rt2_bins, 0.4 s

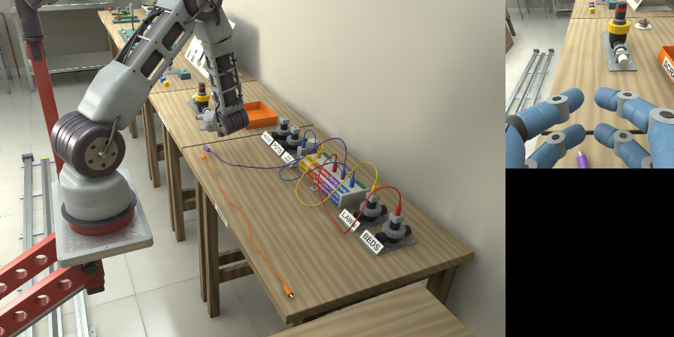R 667 382 962, 0 91 -41, 100 0 1, 8, tips 18 -12 146, 18 12 146, -18 11 146, -18 -12 146. Base. Camera 240 -952 1602, 35 78 -51, 92 -40 2

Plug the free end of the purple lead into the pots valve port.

0 126 119 108 128 127 174 237 128 128 128 128 128 128 128 128 128 128 128 128 128 128 128
